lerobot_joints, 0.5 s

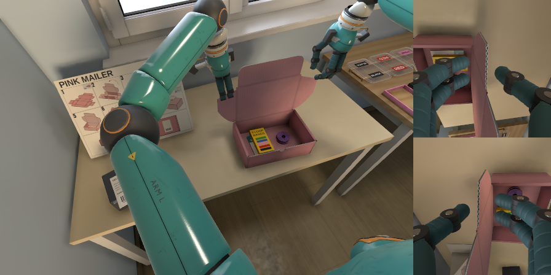R joints 112 50 -57 64 88 -95 -145, 663 -158 241, 13 15 -98, -99 -5 -14, 29, tips 0 -24 146, 12 23 147, -12 23 147. L joints 113 54 -62 72 91 -93 -133, 645 154 242, 14 -14 -98, 99 7 13, 30, tips 0 24 146, 12 -23 147, -12 -23 147. Torso joints 381. Base. Camera 140 255 657, 62 -4 -78, -16 -98 -8
{"right_j1.pos": 111.6, "right_j2.pos": 50.2, "right_j3.pos": -57.3, "right_j4.pos": 63.8, "right_j5.pos": 88.0, "right_j6.pos": -95.2, "right_j7.pos": -145.0, "right_grip.pos": 23, "right_thumb_x.pos": 0.0, "right_thumb_y.pos": -23.5, "right_thumb_z.pos": 145.6, "right_index_x.pos": 11.5, "right_index_y.pos": 23.0, "right_index_z.pos": 146.8, "right_middle_x.pos": -11.5, "right_middle_y.pos": 22.9, "right_middle_z.pos": 146.7, "left_j1.pos": 112.9, "left_j2.pos": 54.0, "left_j3.pos": -61.8, "left_j4.pos": 71.8, "left_j5.pos": 91.2, "left_j6.pos": -92.5, "left_j7.pos": -133.2, "left_grip.pos": 24, "left_thumb_x.pos": 0.0, "left_thumb_y.pos": 23.9, "left_thumb_z.pos": 145.7, "left_index_x.pos": 11.5, "left_index_y.pos": -23.1, "left_index_z.pos": 146.9, "left_middle_x.pos": -11.5, "left_middle_y.pos": -22.8, "left_middle_z.pos": 146.9, "t1.pos": 381.0, "forward.pos": 0.0, "left.pos": 0.0, "turn_left.pos": 0.0}

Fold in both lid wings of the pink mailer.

{"right_j1.pos": 108.6, "right_j2.pos": 49.4, "right_j3.pos": -57.6, "right_j4.pos": 64.2, "right_j5.pos": 86.5, "right_j6.pos": -92.4, "right_j7.pos": -145.1, "right_grip.pos": 14, "right_thumb_x.pos": 0.0, "right_thumb_y.pos": -18.5, "right_thumb_z.pos": 145.6, "right_index_x.pos": 11.5, "right_index_y.pos": 16.3, "right_index_z.pos": 146.9, "right_middle_x.pos": -11.5, "right_middle_y.pos": 17.9, "right_middle_z.pos": 146.7, "left_j1.pos": 110.4, "left_j2.pos": 51.9, "left_j3.pos": -62.4, "left_j4.pos": 70.6, "left_j5.pos": 89.2, "left_j6.pos": -89.6, "left_j7.pos": -133.9, "left_grip.pos": 13, "left_thumb_x.pos": 0.0, "left_thumb_y.pos": 17.0, "left_thumb_z.pos": 145.7, "left_index_x.pos": 11.5, "left_index_y.pos": -17.1, "left_index_z.pos": 146.9, "left_middle_x.pos": -11.5, "left_middle_y.pos": -16.8, "left_middle_z.pos": 146.9, "t1.pos": 381.0, "forward.pos": 0.0, "left.pos": 0.0, "turn_left.pos": 0.0}
